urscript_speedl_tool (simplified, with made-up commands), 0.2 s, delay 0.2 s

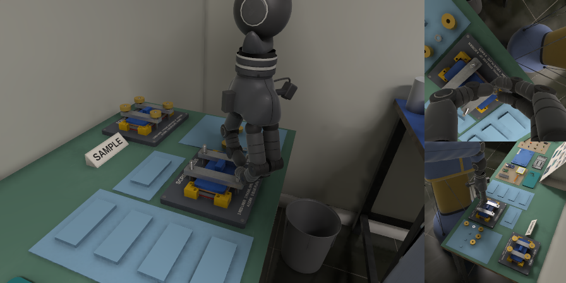R 68 290 406, 0 100 -1, 40 -1 -91, 4, tips 0 -15 158, 15 9 159, -15 15 160. Camera 1157, 2 50 87, 100 -4 0

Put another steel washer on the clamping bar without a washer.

speedl(in_tool([-0.002, 0.000, 0.018, 0.00, 0.00, 0.00]), a=5)
rq_move(255)
set_thumb([0.000, 0.000, 0.000])
set_index([0.000, 0.000, 0.000])
set_middle([0.000, 0.000, 0.000])
